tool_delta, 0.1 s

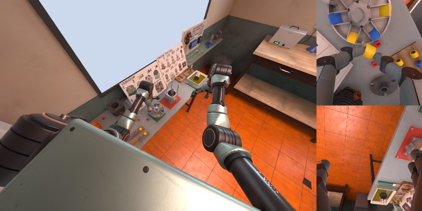R 300 563 433, 2 100 9, -90 -2 44, 126, tips 0 -75 146, 12 74 147, -12 74 147. L -72 702 445, 0 100 0, 10 0 -100, 26, tips 0 15 146, 12 -15 146, -12 -41 147. Base. Camera 854, 0 83 56, 100 0 0

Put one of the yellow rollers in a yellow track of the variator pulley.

R500500500 L520467503501500493485t500498500i500504499m500500501 B500500500
